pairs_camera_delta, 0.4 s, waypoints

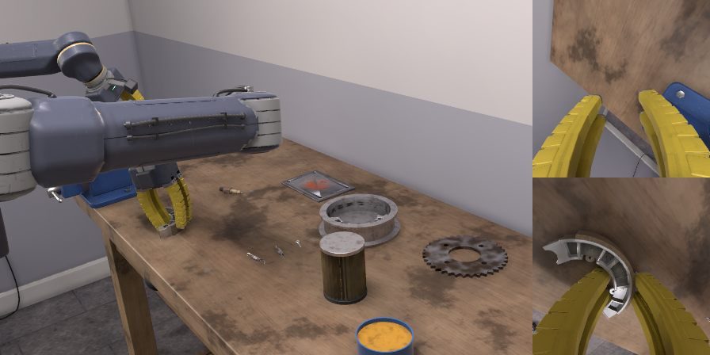R -201 103 1399, 29 90 31, 91 -17 -37, 27. L -319 -132 1580, 46 60 65, -31 80 -52, 46. Camera 616, -10 -92 -38

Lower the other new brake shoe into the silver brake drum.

R: position x=+2 y=-11 z=-5 rotation rx=-0.1 ry=+0.0 rz=-0.1 grip=-10 | L: position x=+14 y=+6 z=-11 rotation rx=+0.2 ry=+0.2 rz=+0.8 grip=-2
